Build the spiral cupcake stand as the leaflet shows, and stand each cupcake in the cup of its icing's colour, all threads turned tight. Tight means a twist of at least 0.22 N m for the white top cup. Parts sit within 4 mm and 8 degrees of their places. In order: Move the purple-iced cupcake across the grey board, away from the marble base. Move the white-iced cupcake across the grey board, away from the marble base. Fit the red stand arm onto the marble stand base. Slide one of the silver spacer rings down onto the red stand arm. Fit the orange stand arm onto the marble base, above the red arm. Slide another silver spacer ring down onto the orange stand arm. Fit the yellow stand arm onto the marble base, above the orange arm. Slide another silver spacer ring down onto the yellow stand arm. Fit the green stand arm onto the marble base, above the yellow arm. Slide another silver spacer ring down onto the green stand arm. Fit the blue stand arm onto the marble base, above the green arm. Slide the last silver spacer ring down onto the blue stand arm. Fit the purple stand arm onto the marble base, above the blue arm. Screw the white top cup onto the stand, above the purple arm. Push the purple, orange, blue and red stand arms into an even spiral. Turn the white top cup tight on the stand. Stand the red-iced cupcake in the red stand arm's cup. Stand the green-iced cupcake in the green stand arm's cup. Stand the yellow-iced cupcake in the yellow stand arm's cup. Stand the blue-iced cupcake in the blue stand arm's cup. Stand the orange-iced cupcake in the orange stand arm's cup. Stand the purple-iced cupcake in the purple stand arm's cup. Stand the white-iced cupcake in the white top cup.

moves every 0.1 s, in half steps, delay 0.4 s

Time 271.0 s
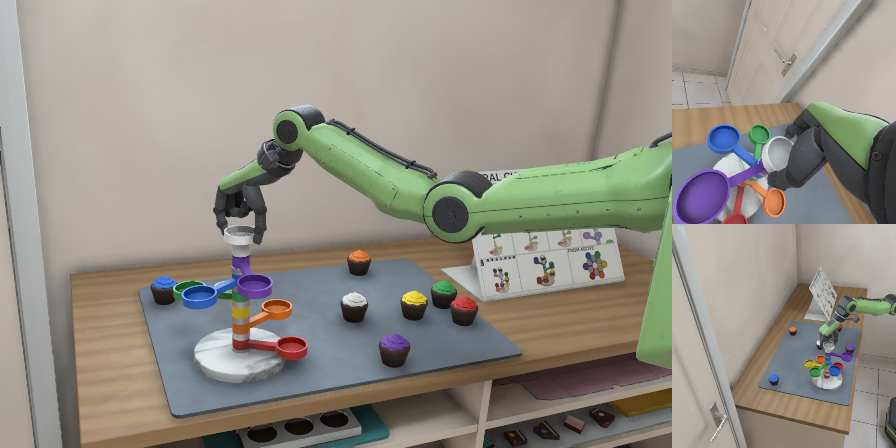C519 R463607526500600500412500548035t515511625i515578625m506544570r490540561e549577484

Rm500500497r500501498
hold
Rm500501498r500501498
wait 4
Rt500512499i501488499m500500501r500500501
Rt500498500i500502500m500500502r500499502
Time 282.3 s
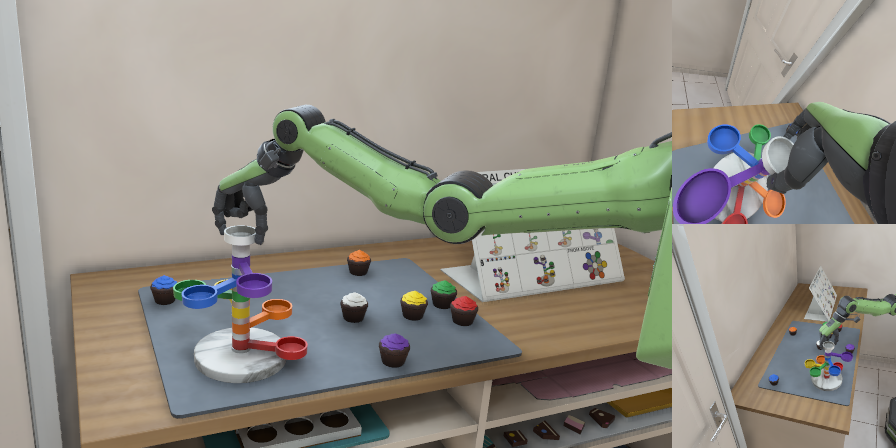C519 R464607526500600500412500548041t511507624i518582625m506544570r490541562e549577484

Rt510518501i492483497
Rt514514502i492486497
Ri491487497
Rt514511501i490487497
Rt514512500i489488497
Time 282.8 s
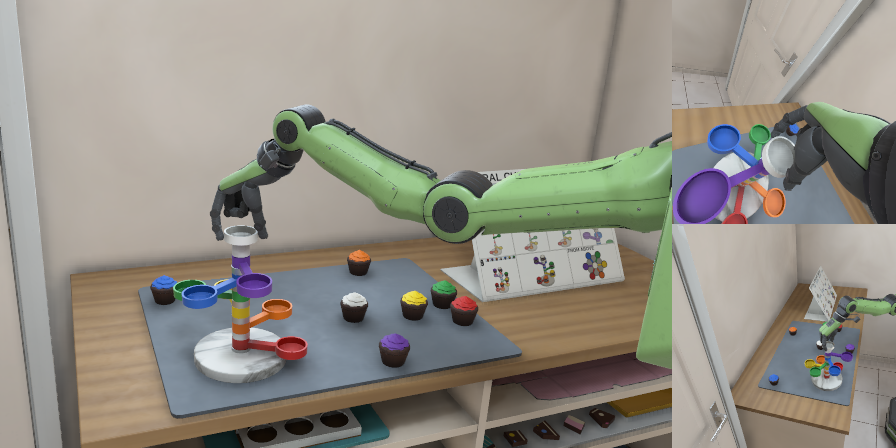C519 R464607526500600500412500548026t492517624i537571626m506544570r490541562e549577484

Rt515513499i489488497
Rt516513498i489488496
Rt515515498i489487497
Rt514516498i490486497
Rt512517497i492485497
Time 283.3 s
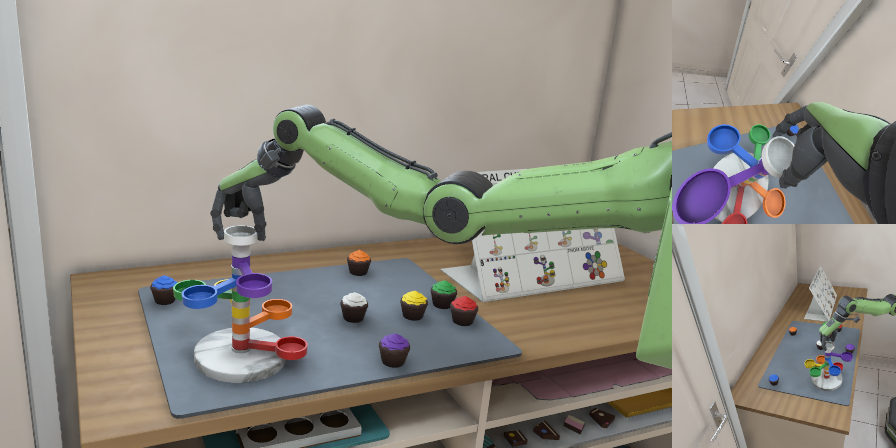C519 R463607526500600500412500548029t500515625i531573626m506544570r490541562e549577484

Rt505500500i495501500
Rt501497499i498503500
Rt500496500i500505500
Rt496497500i505503500
Rt488500500i512500500
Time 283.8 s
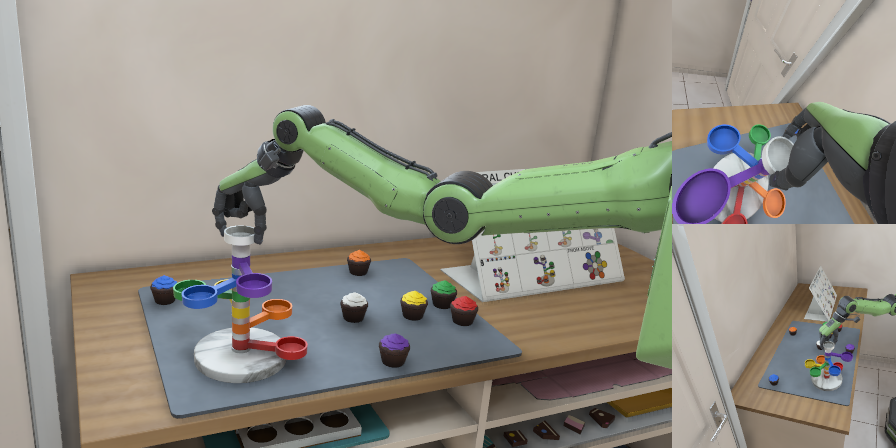C519 R463607526500600500412500548035t515511625i515578625m506544570r490541562e549577484

Rt480505500i519495500
Rt480508499i520492500
Rt488510499i512491500
Rt499513500i501488499
Rt508517502i493484498
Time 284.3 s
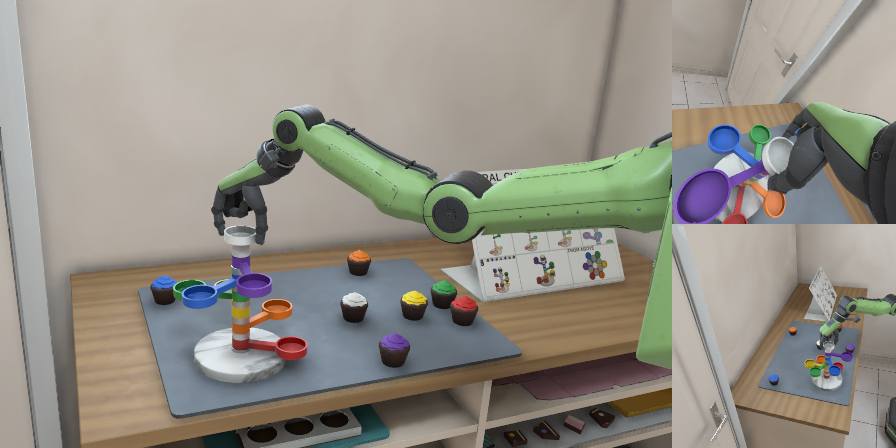C519 R463607526500600500412500548041t508507625i523582626m506544570r490541562e549577484

Rt510518501i491484497
Rt513513501i492487497
Rt514512501i491487497
Rt515511501i489488497
Rt515512500i488488497
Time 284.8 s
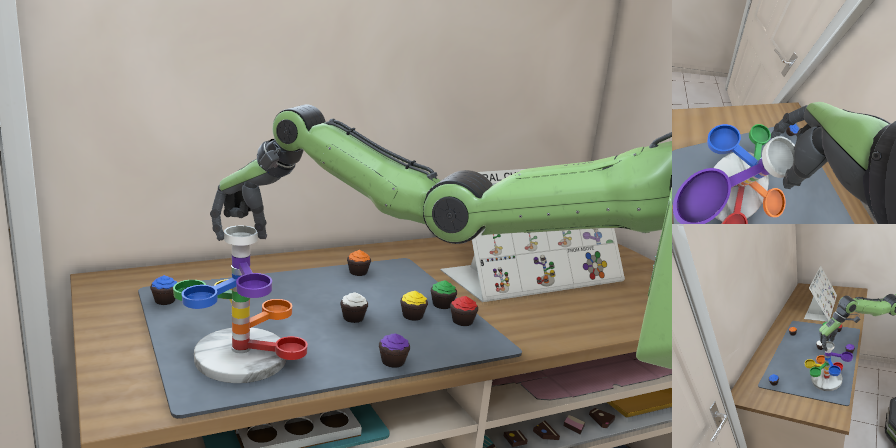C519 R464607526500600500412500548026t493517624i537570625m506544570r490541562e549577484

Rt515513499i488488497
Rt515514498i489487497
Rt514516498i490486497
Rt512517497i492485496
Rt510518497i495484497
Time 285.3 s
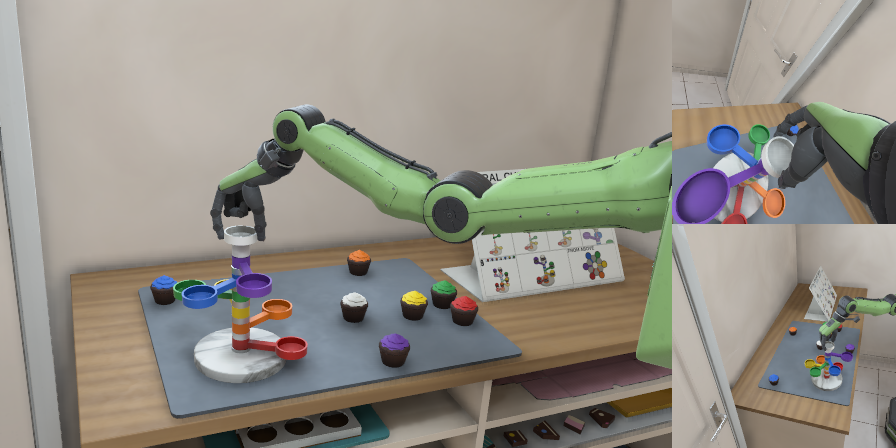C519 R463607526500600500412500548031t502514625i529575626m506544570r490541562e549577484

Rt502499499i497502500
Rt500495499i500505500
Rt497496500i503504500
Rt490498500i509502500
Rt482503500i516497500
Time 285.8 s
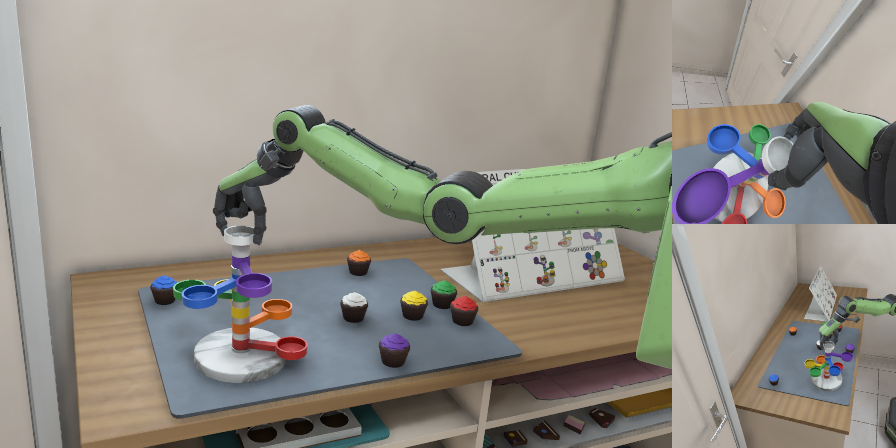C519 R463607526500600500412500548035t516511625i514578625m506544570r490541562e549577484

Rt479507499i520493500
Rt484509499i516491500
Rt494511500i506490499
Rt505515502i496486499
Rt510518501i491484497
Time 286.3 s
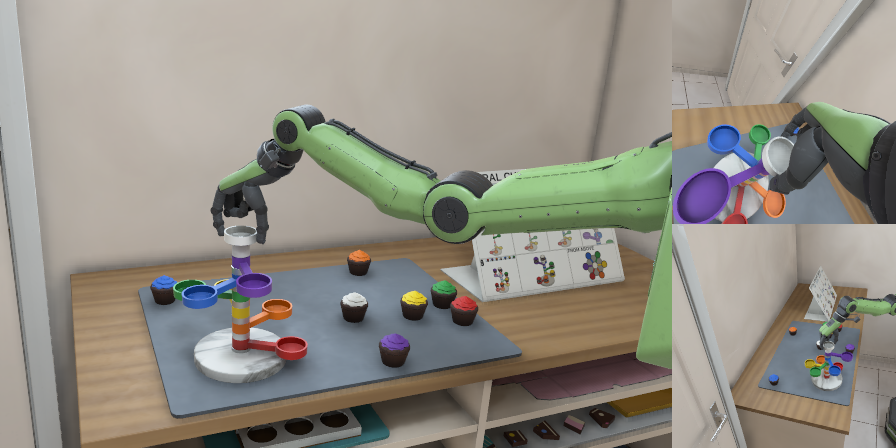C519 R463607526500600500412500548039t503508624i527581626m506544570r490541562e549577484

Rt514513502
Ri491487497
Rt514511501i490488497
Rt514512500i489488497
Rt516513499i489488497
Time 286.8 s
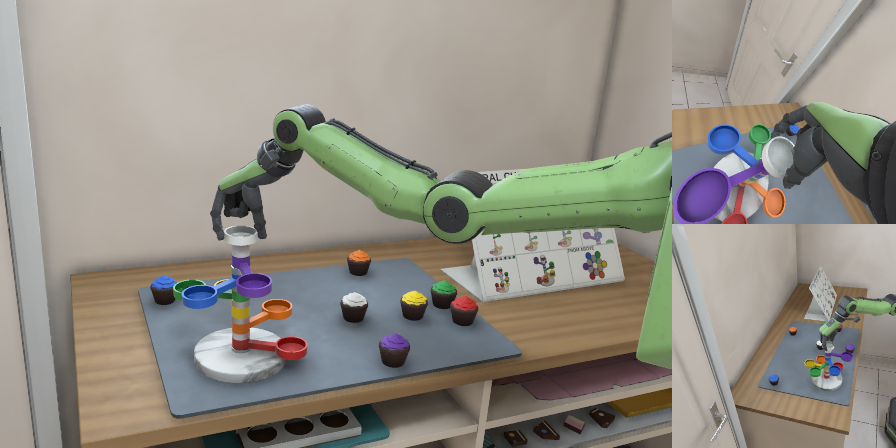C519 R464607526500600500412500548025t493518624i536571626m506544570r490541562e549577484

Rt516513498i489487496
Rt516515498i490486497
Rt513516498i491485497
Rt511517497i494484497
Rt503500500i495501500
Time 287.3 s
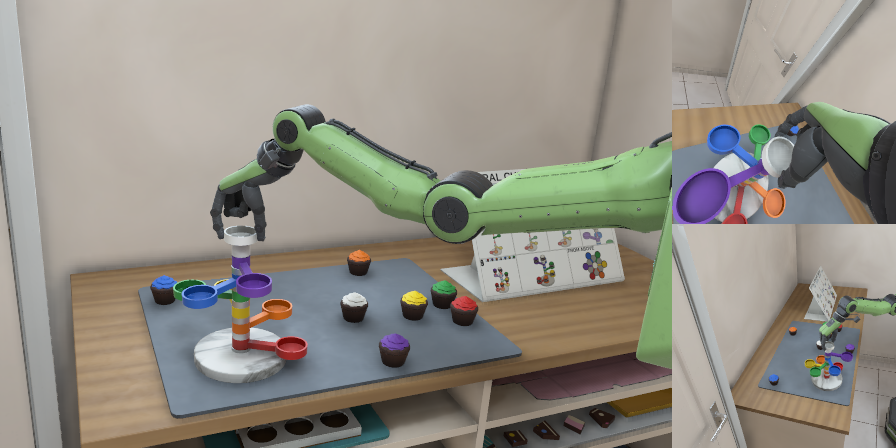C519 R463607526500600500412500548032t503513625i527575626m506544570r490541562e549577484

Rt501496499i499504500
Rt499496500i500505500
Rt494497500i505503500
Rt486501500i513499500
Rt480506500i520494500
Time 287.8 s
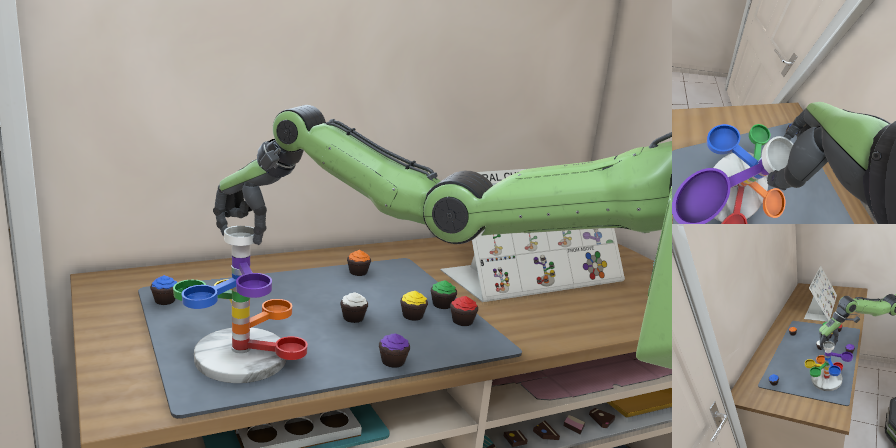C519 R463607526500600500412500548038t515510625i515580626m506544570r490541562e549577484

Rt481509499i519492500
Rt490510499i510490499
Rt501514501i499487499
Rt509517501i493484497
Rt513513502i491486498
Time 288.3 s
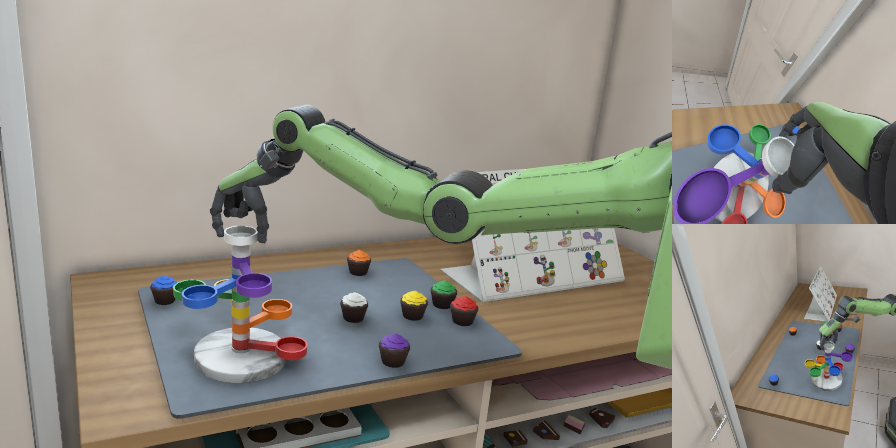C519 R463607526500600500412500548037t498510625i531579626m506544570r490541562e549577484

Rt513513502
Rt513512501i490487497
Rt514512500i490487497
Rt515513499i489488496
Rt516513498i489488496
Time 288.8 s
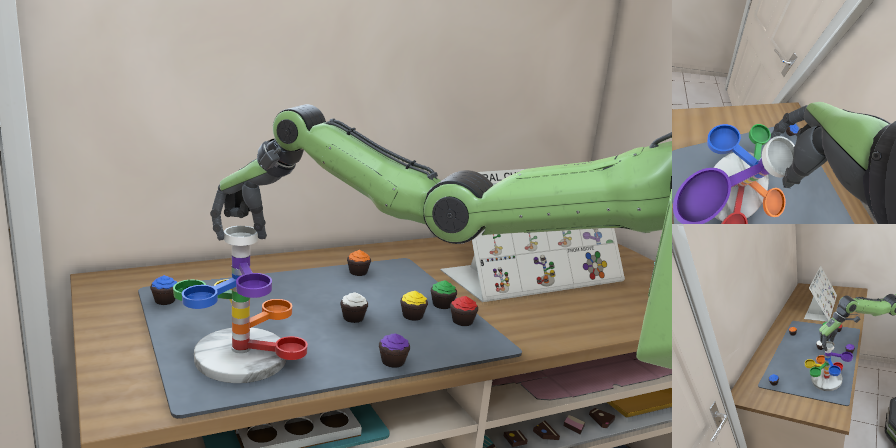C519 R464607526500600500412500548026t495518625i536571625m506544570r490541562e549577484

Rt516515498i489487497
Rt514516498i490486497
Rt512517498i492485498
Rt505500499i495500500
Rt502498499i498502500
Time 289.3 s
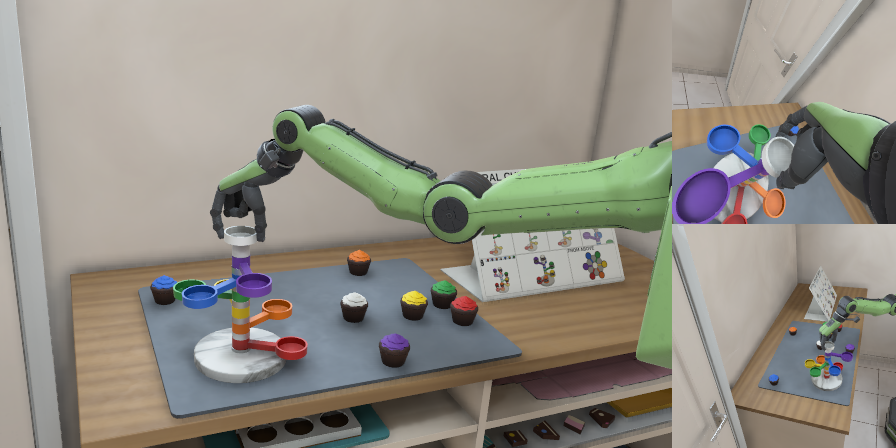C519 R463607526500600500412500548033t505512625i526576625m506544570r490541562e549577484

Rt500496500i500504500
Rt497497500i503503500
Rt489499500i510501500
Rt482504500i518496500
Rt479508499i520492500
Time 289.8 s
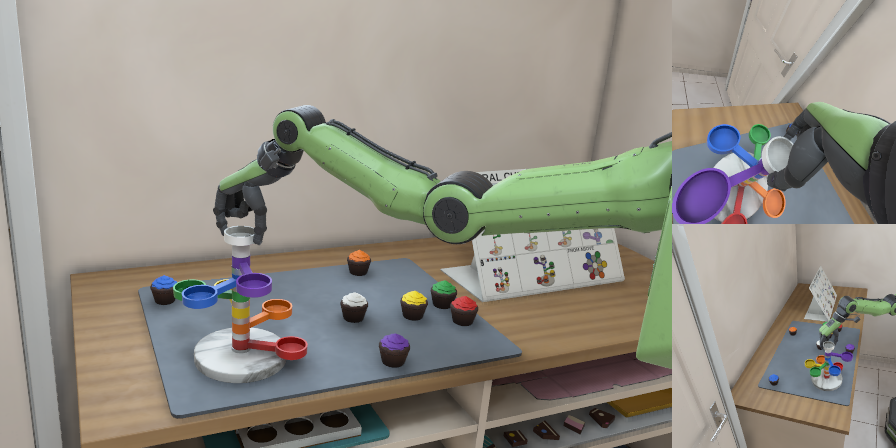C519 R463607526500600500412500548038t515509624i515580626m506544570r490541562e549577484

Rt486510499i514491500
Rt496512500i503489499
Rt506516502i494485498
Rt510517501i491484497
Rt513513502i491487498
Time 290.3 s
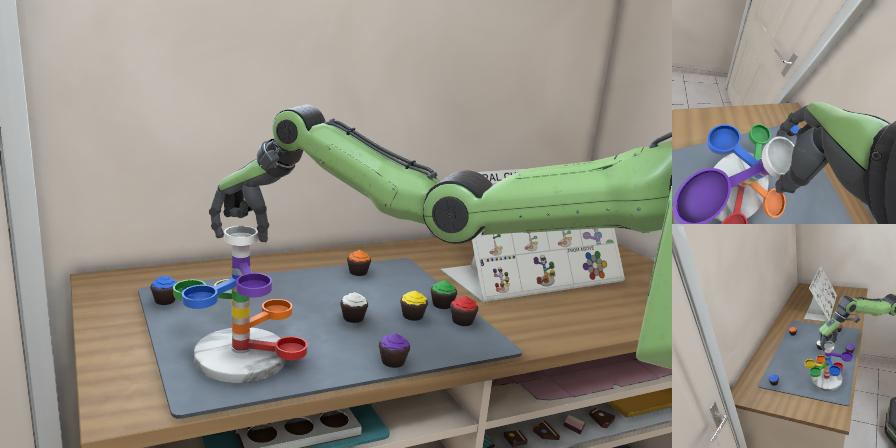C519 R463607526500600500412500548034t495512624i535577626m506544570r490541562e549577484

Rt514512501i491487497
Rt515511501i490488497
Rt515512499i490487496
Rt515513499i488487497
Rt516514498i489487497
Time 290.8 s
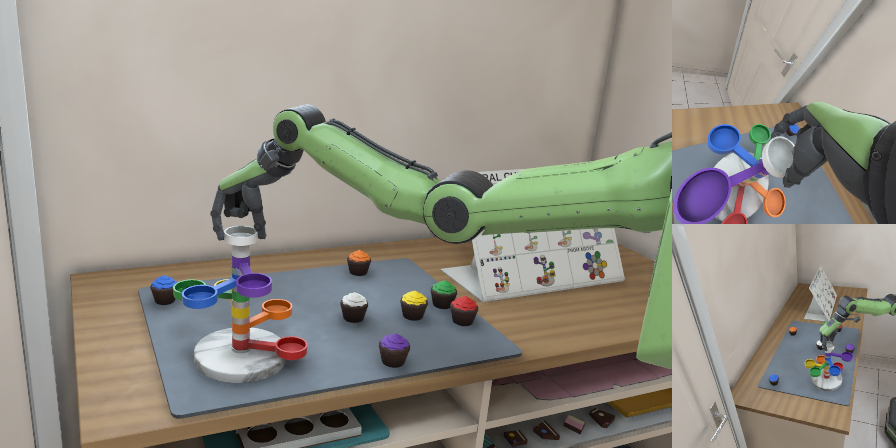C519 R464607526500600500412500548026t495518625i536572626m506544570r490541562e549577484

Rt515515498i489486497
Rt514517498i492485497
Ri494484497
Rt503499500i496502500
Rt500496499i499504500
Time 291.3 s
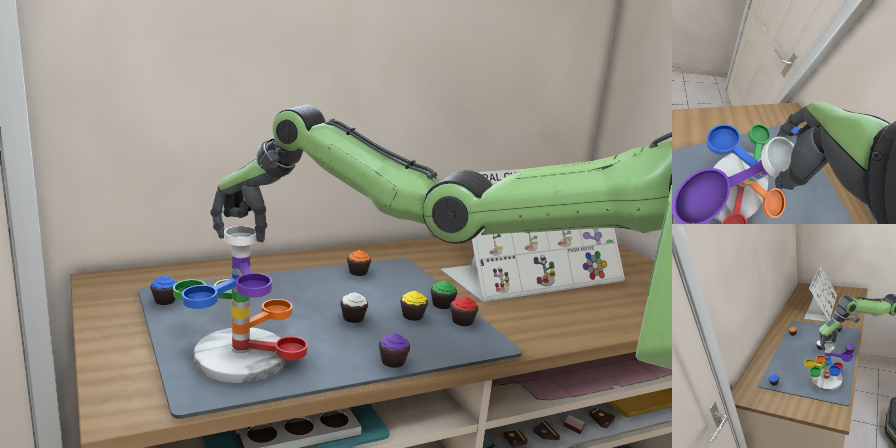C519 R463607526500600500412500548034t507512625i523576626m506544570r490541562e549577484

Rt498496499i501505500
Rt492498500i507502500
Rt484502500i515498500
Rt479507500i520493500
Rt482509499i518492500
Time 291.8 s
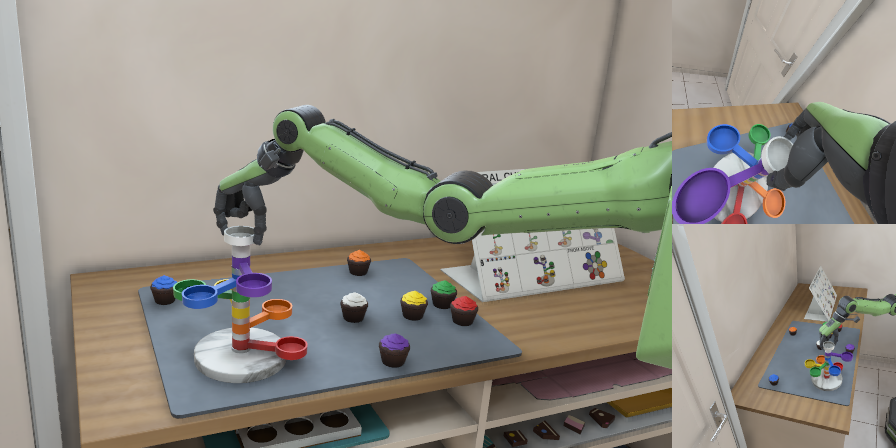C519 R463607526500600500412500548040t515508624i515581626m506544570r490541562e549577484

Rt492511500i508490500
Rt504514501i498487498
Rt510517501i491483497
Rt513513502
Rt513512501i491487497
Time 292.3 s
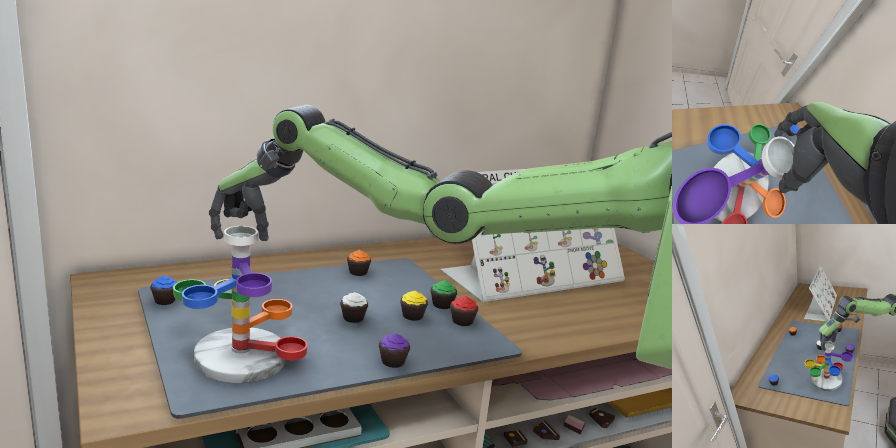C519 R463607526500600500412500548032t492513624i537575626m506544570r490541562e549577484

Rt514511501i490488497
Rt514512500i489488497
Rt515512499i489488497
Rt516514498i489487496
Rt516515498i490486497
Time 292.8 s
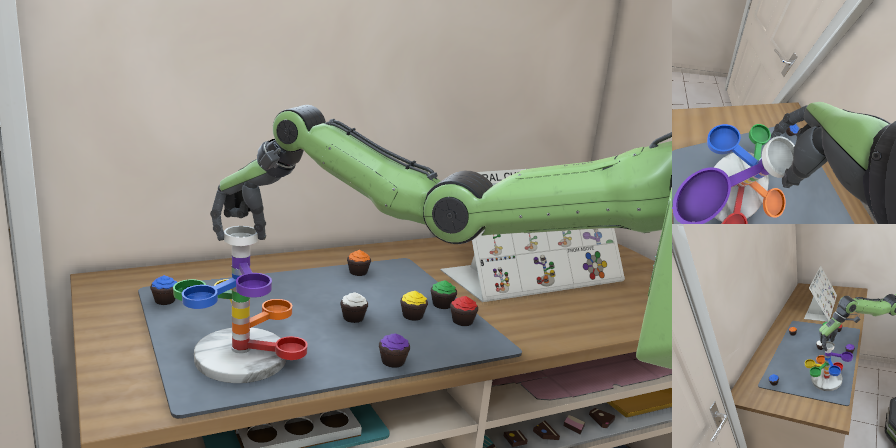C519 R464607526500600500412500548027t497516625i534572626m506544570r490541562e549577484

Rt514516498i491485497
Rt512517498i493485497
Rt505500500i495501500
Rt502497500i498503500
Rt500496499i500505500
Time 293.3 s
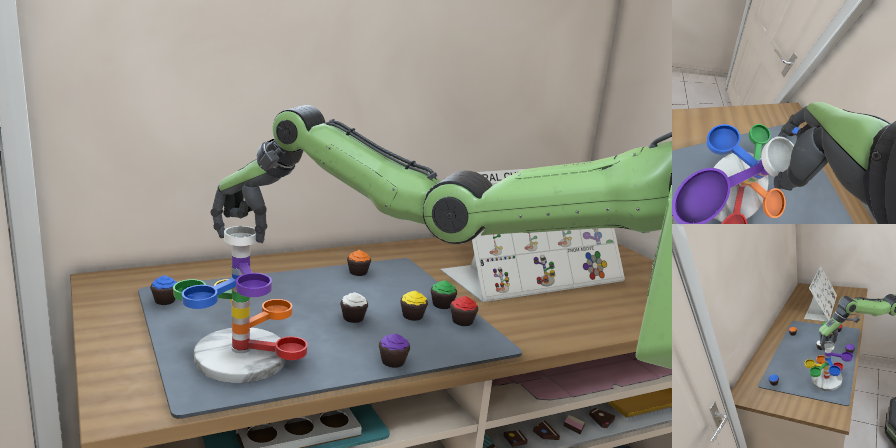C519 R463607526500600500412500548035t509511625i521577626m506544570r490541562e549577484

Rt496497500i504503500
Rt488500500i512500500
Rt480505500i519495500
Rt480508499i520492500
Rt488510499i512491500
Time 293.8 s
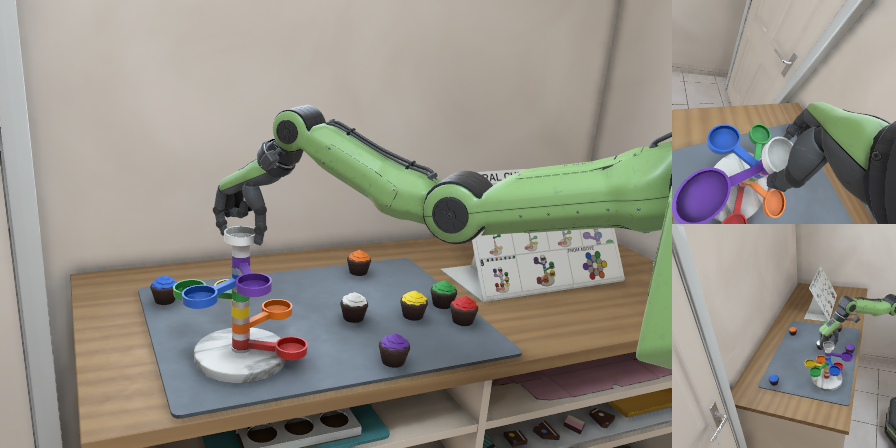C519 R463607526500600500412500548040t515508624i515582626m506544570r490541562e549577484

Rt499513500i501488499
Rt508517502i493484498
Rt510517501i491484497
Rt513513501i491487497
Rt514512501i491487497
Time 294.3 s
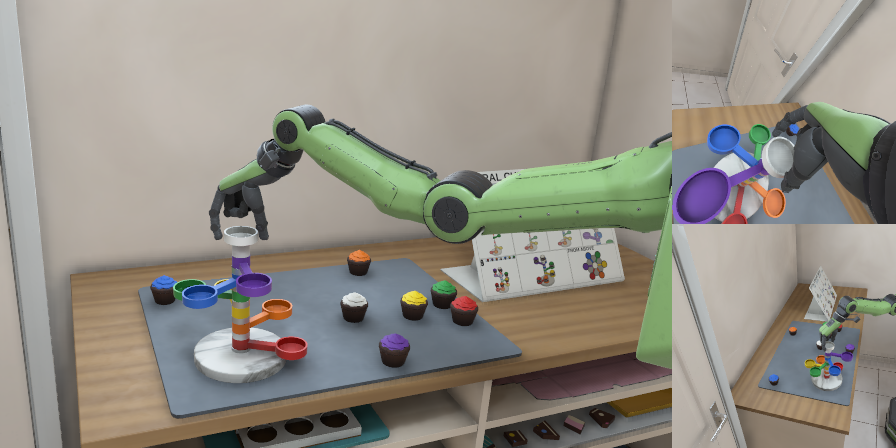C519 R463607526500600500412500548029t492515624i538574626m506544570r490541562e549577484

Rt515511501i490488497
Rt515512499i489488496
Rt515513498i488488496
Rt515514498i488487497
Rt515516498i490486497
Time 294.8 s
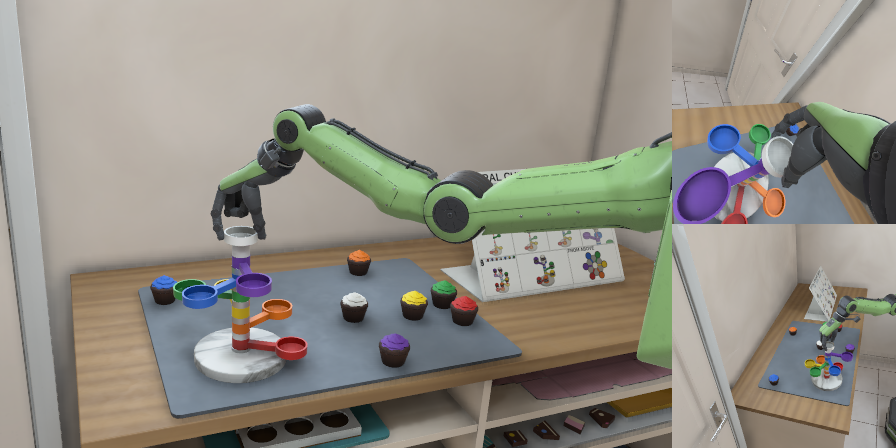C519 R464607526500600500412500548027t497516625i535572626m506544570r490541562e549577484

Rt513517498i492485497
Ri495484497
Rt502513498i498488498
Rt500503499i500498500
Rt499496499i500505500
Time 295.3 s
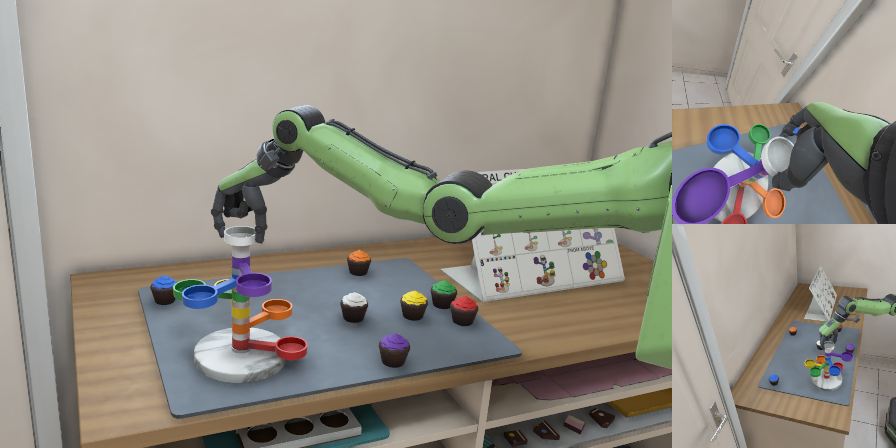C519 R463607526500600500412500548035t512511625i519577625m506544570r490541562e549577484

Rt499496500
hold
hold
hold
hold
